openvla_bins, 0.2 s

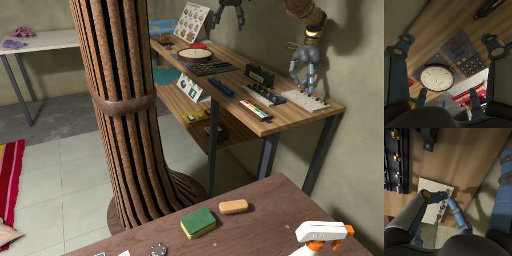R 539 -233 1232, 0 84 55, 100 3 -4, 8, tips 0 -14 179, 138 0 163, 0 13 179, -138 0 164. L 219 -620 1493, -1 84 55, 50 48 -72, 195, tips 0 110 179, 110 0 179, 0 -110 179, -110 0 179. Base. Camera 1447, 0 -84 -55

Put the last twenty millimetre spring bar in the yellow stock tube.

128 128 128 128 128 128 14 128 128 128 130 128 126 128 128 128 126 128 126 128 128 128 128 128 128 255 128 128 128 128 128 128 128 128 128 128 128 128 128 128 128
